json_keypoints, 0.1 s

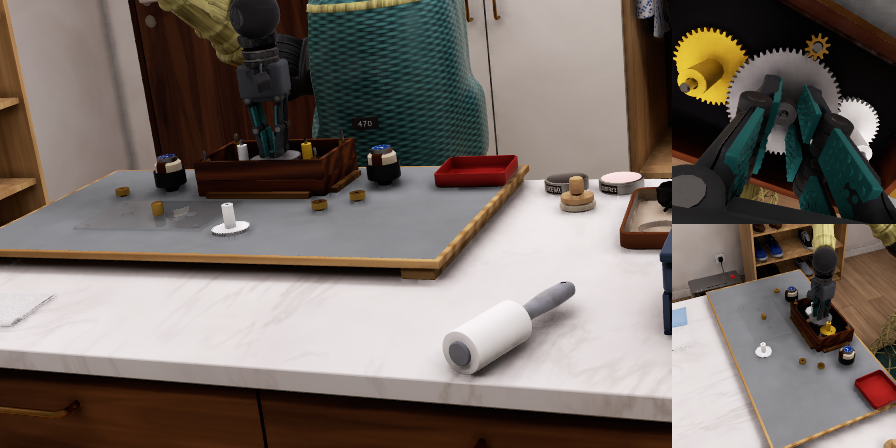R 691 -42 104, 1 0 -100, 0 -100 0, 15. Camera 2530 616 540, -91 -28 -29, -25 96 -13
{"arm": {"points": [690.8, -42.3, 223.9, 691.4, -24.8, 103.9, 691.6, -59.8, 103.9]}}

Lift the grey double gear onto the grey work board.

{"arm": {"points": [691.0, -42.5, 228.9, 691.7, -32.4, 108.9, 691.8, -52.4, 108.9]}}
